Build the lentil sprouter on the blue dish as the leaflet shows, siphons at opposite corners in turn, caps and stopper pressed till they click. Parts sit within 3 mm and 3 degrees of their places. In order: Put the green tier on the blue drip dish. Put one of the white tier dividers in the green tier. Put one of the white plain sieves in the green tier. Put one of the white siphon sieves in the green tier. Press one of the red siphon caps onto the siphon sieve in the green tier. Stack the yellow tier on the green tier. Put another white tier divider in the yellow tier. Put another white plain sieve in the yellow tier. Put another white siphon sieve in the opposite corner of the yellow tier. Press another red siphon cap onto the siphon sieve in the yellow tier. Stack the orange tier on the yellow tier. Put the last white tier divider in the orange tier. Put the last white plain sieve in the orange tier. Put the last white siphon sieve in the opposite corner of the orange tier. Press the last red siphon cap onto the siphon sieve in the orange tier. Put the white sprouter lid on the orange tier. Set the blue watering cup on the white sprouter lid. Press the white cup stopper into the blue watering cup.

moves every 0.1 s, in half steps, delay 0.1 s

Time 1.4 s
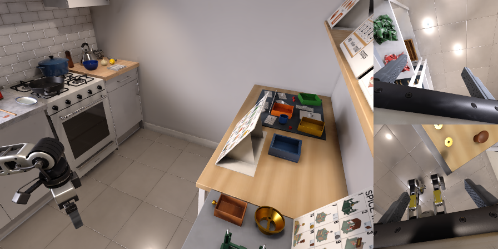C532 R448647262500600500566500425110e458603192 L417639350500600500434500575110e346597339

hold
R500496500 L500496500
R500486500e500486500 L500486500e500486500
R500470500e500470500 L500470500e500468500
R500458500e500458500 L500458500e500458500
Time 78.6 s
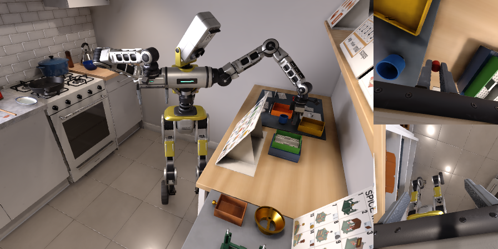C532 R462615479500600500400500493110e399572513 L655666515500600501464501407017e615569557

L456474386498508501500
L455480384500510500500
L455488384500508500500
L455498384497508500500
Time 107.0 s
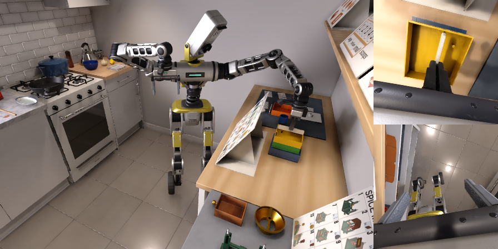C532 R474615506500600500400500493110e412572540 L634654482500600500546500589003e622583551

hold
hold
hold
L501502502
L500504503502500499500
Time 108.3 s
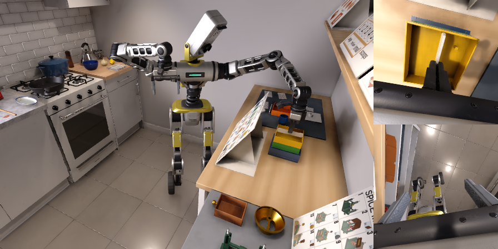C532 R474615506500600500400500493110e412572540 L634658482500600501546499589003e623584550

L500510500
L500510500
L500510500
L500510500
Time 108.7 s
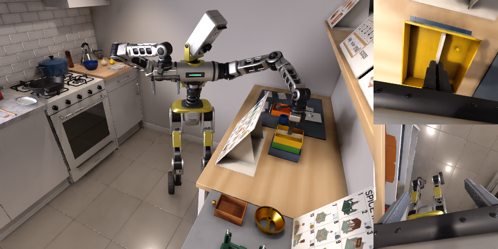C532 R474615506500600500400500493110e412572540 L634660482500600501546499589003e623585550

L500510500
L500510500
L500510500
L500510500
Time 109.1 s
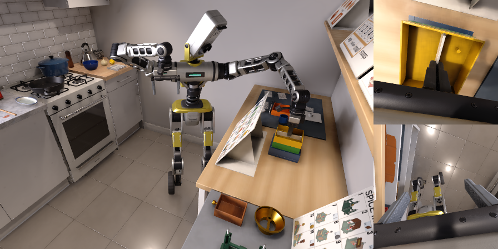C532 R474615506500600500400500493110e412572540 L634663482500600501546499589003e623586550

L500506500
hold
hold
L500500500500500500515
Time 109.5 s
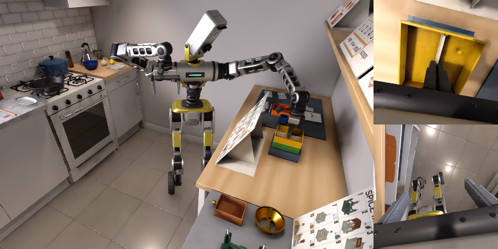C532 R474615506500600500400500493110e412572540 L634663482500600501546499589003e623586549

hold
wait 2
L500498500
L500484500
L503466503498498501500
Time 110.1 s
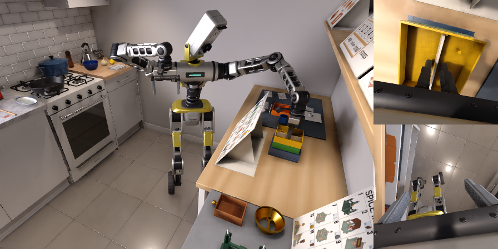C532 R474615506500600500400500493110e412572540 L634663482500600501546499589018e623586550

L509444514498492501500
L521432532501482502500
L541440560503456503500
L557458583502432506500
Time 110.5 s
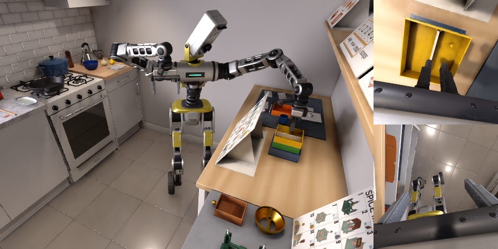C532 R474615506500600500400500493110e412572540 L637650487499600500536500593018e626580558

L563476590501418507500
L561488587501412507500
L556496581501410507500
L552500576498410507526
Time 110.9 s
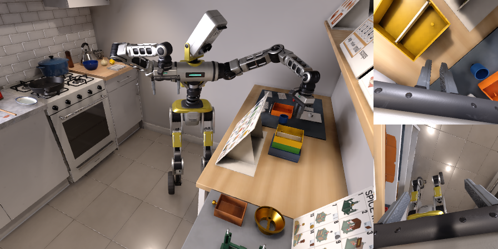C532 R474615506500600500400500493110e412572540 L652645508493600497467500594018e633581577

L551504572497410505500
L550506568497410505500
L550508565497410505500
L549508563495410504500
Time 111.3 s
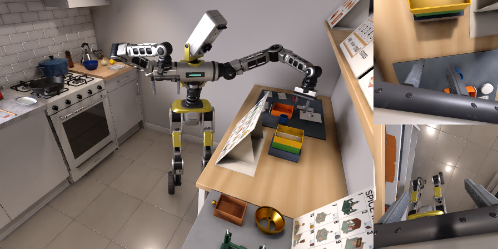C532 R474615506500600500400500493110e412572540 L661646521493599490419500559044e636584594

L548508562494410502500e481466549
L549508563494410499500
L549510563494410499500
L549512563493410498500
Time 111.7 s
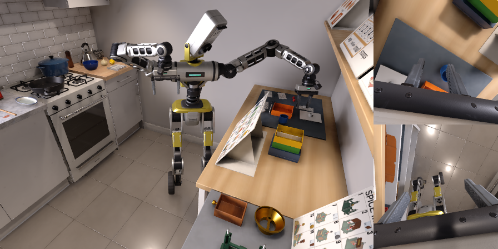C532 R474615506500600500400500493110e411572540 L673649537502598482401500486044e631577604

L549514563493410498500
L549514563495410497500
L550514565495410494500
L549516566495412494500
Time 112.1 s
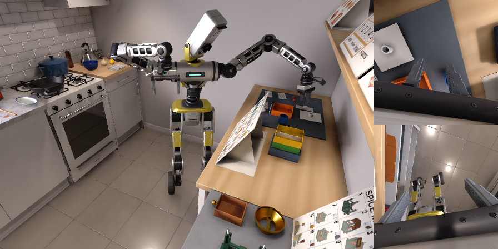C532 R474615506500600500400500493110e411572540 L683651549515597483426500433044e626570606

L550518568498412494500
L551518572498410494500
L551520575498410491500
L552522576501410492500
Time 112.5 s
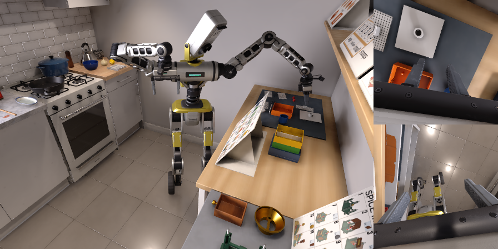C532 R474615506500600500400500493110e411572540 L693655565527596496485500401044e625567599

L553526581502410493500
L553532584502412493500
L558538590504412492500
L557544593505416493500
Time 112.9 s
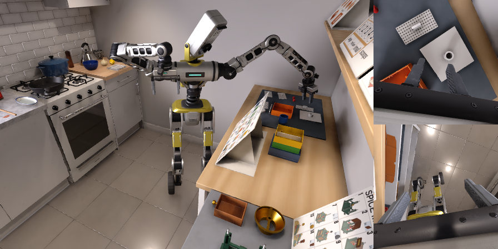C532 R474615506500600500400500493110e411572540 L705661583529594516550500413044e631574589

L551550585505428496500
L542550571505444496500
L528542547503464497500
L515528524502482499500
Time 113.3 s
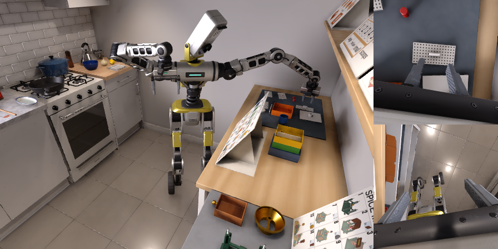C532 R474615506500600500400500493110e411572540 L715672600519593532585500448044e639594589

L506514511502492499500
hold
hold
hold
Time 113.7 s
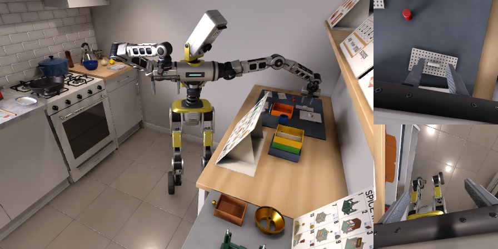C532 R474615506500600500400500493110e411572540 L716675602518593533588500453044e640597589

L499508498
L499516498
L497530500
L499536498
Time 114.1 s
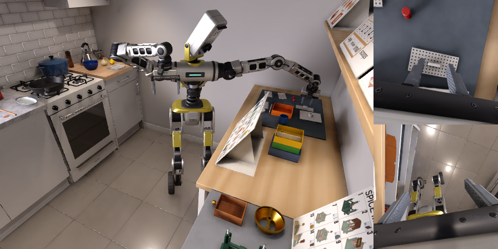C532 R474615506500600500400500493110e411572540 L716679602517593533588500453044e640599589

L499532498
L500522500
L500510500
hold
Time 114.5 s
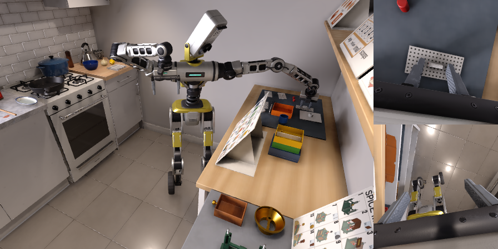C532 R474615506500600500400500493110e411572540 L716683602518593533588500453044e641602590

hold
L500500500500500500460
L500500500500500500460
L500500500500500500462
hold
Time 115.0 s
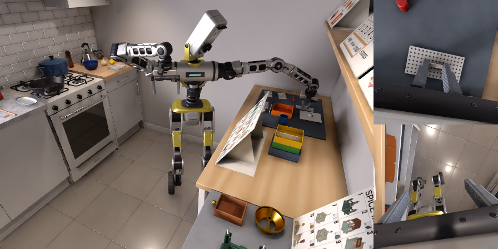C532 R474615506500600500400500493110e411572540 L716683602518593533588500453027e641602590

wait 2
L499486498
L495468494500502500500
L484446471500512500500
L470432450500526500500
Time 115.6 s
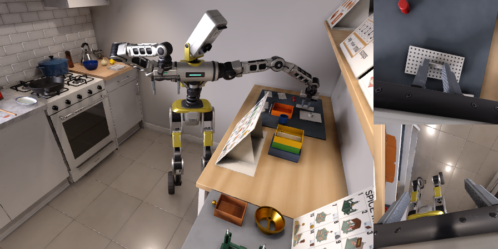C532 R474615506500600500400500493110e411572540 L715677599519593532586500449027e639594588

L454430427500540500500
L442440413500552500500
L439452403501564502500
L436460400500572503500
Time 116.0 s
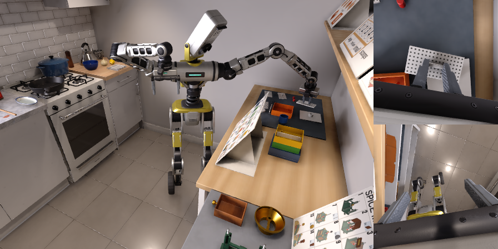C532 R474615506500600500400500493110e412572540 L703663581531592523561500421027e629572583

L437468397500576503500
L437472397498578501500
L436476400498580501500
L436478402500580500500
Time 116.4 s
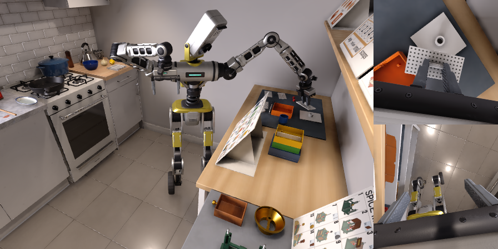C532 R474615506500600500400500493110e412572540 L691657561537593505514500401027e620561586

L437482404500580500500
L437484404498580501500
L439486406500580503500
L436488405501580502500
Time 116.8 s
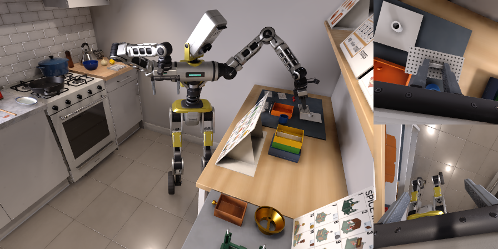C532 R474615506500600500400500493110e412572540 L676653537532593481448501415027e620561594

L433488405500580500500
L430490405498580501500
L429492403498580501500
L428494402498580501500
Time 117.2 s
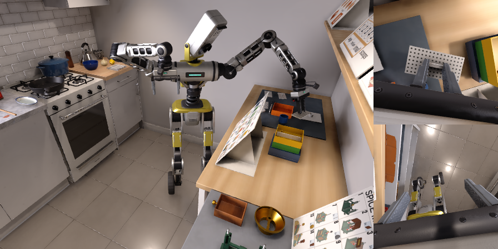C532 R474615506500600500400500493110e411572540 L662651519518593467411500453027e628570596

L428494402500576500500
L426496403500572500500
L429500406498564501500
L432502411498556501500e496514416
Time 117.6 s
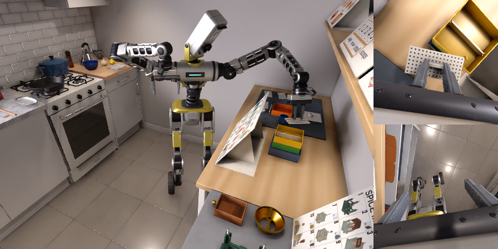C532 R474615506500600500400500493110e411572540 L646650497497593464400500508027e635582584

L435506414498548501500e478492407
L435510414497542500500
L449516431497530500500
L466520455498518501500
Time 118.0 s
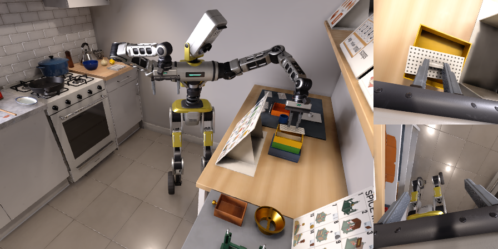C532 R474615506500600500400500493110e411572540 L632653478484593467410500543027e630582565

L482514478498508501500
L494504492
hold
L500500500
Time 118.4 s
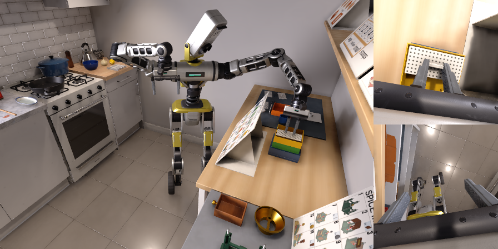C532 R474615506500600500400500493110e411572540 L630654475482593467412500547027e629583562

hold
L500502500
L500504497
L502508496
L500510497
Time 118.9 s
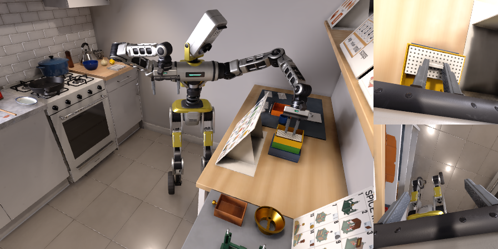C532 R474615506500600500400500493110e411572540 L630656474482593467411500546027e629584561

L500508500
L500508500
L500510500
L500512500
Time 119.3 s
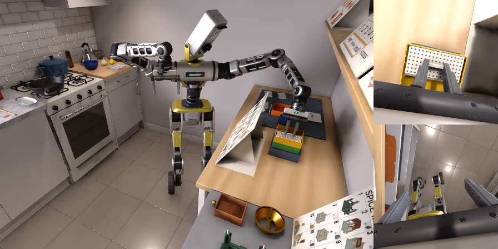C532 R474615506500600500400500493110e411572540 L630658474482593467411500546027e629584561

L500512500
L500510500
L500508500
L500510500
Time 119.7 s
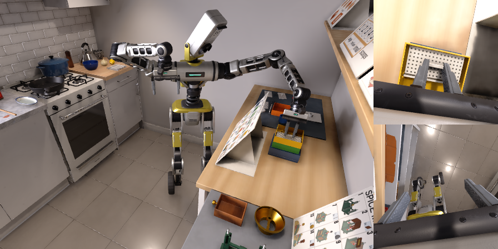C532 R474615506500600500400500493110e411572540 L630660474482593467411500546027e629585560

L500510500
L500510500
L500510500
L500510500
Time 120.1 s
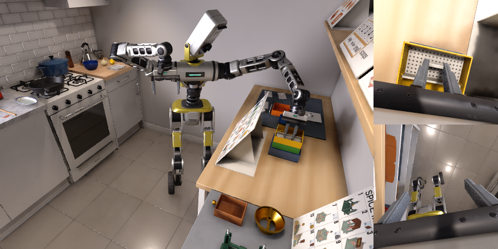C532 R474615506500600500400500493110e411572540 L630662474482593467411500546027e629586560

L500510500
L500510500
L500506500
hold
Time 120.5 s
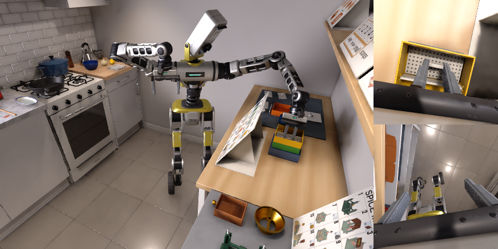C532 R474615506500600500400500493110e411572540 L630664474482593467411500546027e630587559

hold
L500504500502500499510
L500504500502500499507
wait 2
L500494500
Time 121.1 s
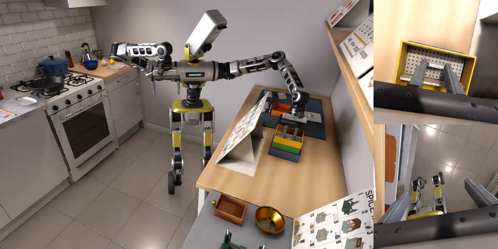C532 R474615506500600500400500493110e411572540 L630664474483593467411500546034e629587559

L500482500
L501466502
L502446506
L505434519
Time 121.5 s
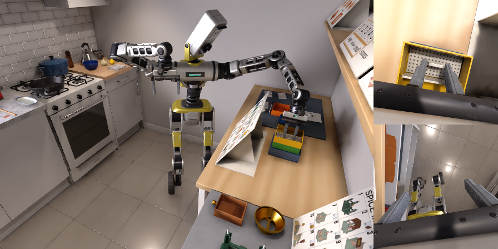C532 R474615506500600500400500493110e411572540 L630659475483593467411500546034e629584561

L517436556
L528450588502500499500
L535470597504498499500
L536486592506498498500e529530593
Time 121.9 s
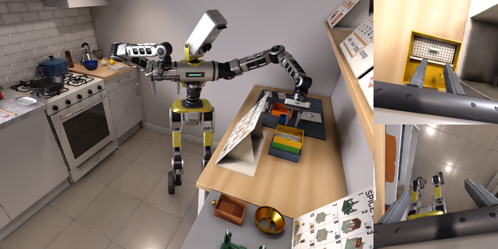C532 R474615506500600500400500493110e411572540 L635646488484593467411501546034e634582579

L536494589506498498500e520526584
L540500591506498498500e503502577
L544502596506498498500e492486573
L552504605507496497500e484478575
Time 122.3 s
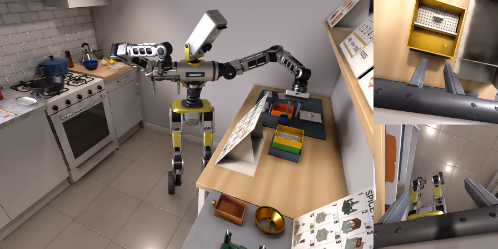C532 R474615506500600500400500493110e411572540 L643645508486594470410501544034e636584597

L556508614510496497492e477474573
L557510618510496497500e473472568
L559512620509496495500
L556514622509494495500
